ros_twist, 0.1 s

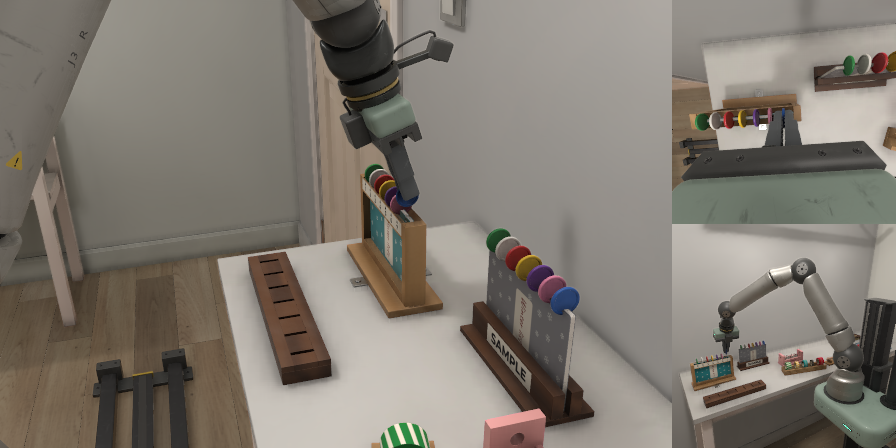R 390 -457 163, 0 -32 -95, -100 0 0, 3. Base. Camera -355 -192 473, 89 -21 -41, -24 -97 -4

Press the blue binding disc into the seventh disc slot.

twist: {linear: {x: 0.000, y: -0.002, z: -0.040}, angular: {x: 0.00, y: 0.00, z: 0.00}}
gripper: {position: 0.000}
cmd_vel: {linear: {x: 0.000, y: 0.000}, angular: {z: 0.00}}
